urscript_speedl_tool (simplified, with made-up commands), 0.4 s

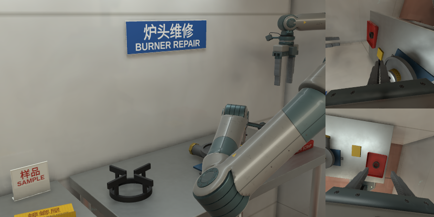R 543 271 1540, 0 100 0, 79 0 61, 84. L 292 414 1226, 29 50 82, -16 86 -48, 5. Base. Camera 559, 0 24 97, 100 2 0

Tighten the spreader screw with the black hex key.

right: speedl(in_tool([0.000, 0.000, 0.000, 0.00, 0.00, 0.00]), a=5)
right: rq_move(89)
left: speedl(in_tool([-0.001, 0.011, -0.007, 0.00, 0.14, 0.08]), a=5)
left: rq_move(255)
set_base([0.000, 0.000, 0.000])
